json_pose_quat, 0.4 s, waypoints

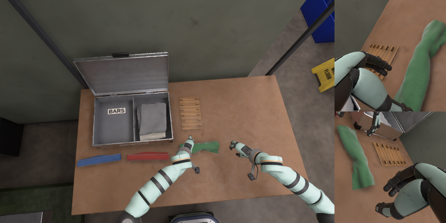R 598 -160 962, 4 3 -100, 85 52 5, 23, tips 13 22 105, 18 57 105, 4 57 106. L 639 58 922, 0 0 -100, -89 46 0, 72, tips 12 3 104, 18 -82 105, 3 -81 105. Base. Camera 489 180 1891, 34 -4 -94, -9 -100 0
{"right": {"position": [0.598, -0.160, 0.962], "rotation": [0.013, 0.488, 0.873, 0.022], "gripper": 0.023, "thumb": [0.013, 0.022, 0.105], "index": [0.018, 0.057, 0.105], "middle": [0.004, 0.057, 0.106]}, "left": {"position": [0.639, 0.058, 0.922], "rotation": [0.003, -0.520, 0.854, 0.000], "gripper": 0.072, "thumb": [0.012, 0.003, 0.104], "index": [0.018, -0.082, 0.105], "middle": [0.003, -0.081, 0.105]}, "base": [0.000, 0.000, 0.000]}

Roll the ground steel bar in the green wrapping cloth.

{"right": {"position": [0.604, -0.146, 0.957], "rotation": [0.012, 0.492, 0.870, 0.022], "gripper": 0.071, "thumb": [0.013, -0.004, 0.105], "index": [0.018, 0.082, 0.106], "middle": [0.004, 0.082, 0.106]}, "left": {"position": [0.639, 0.057, 0.921], "gripper": 0.074, "thumb": [0.012, 0.004, 0.104], "index": [0.018, -0.084, 0.105], "middle": [0.003, -0.083, 0.105]}}
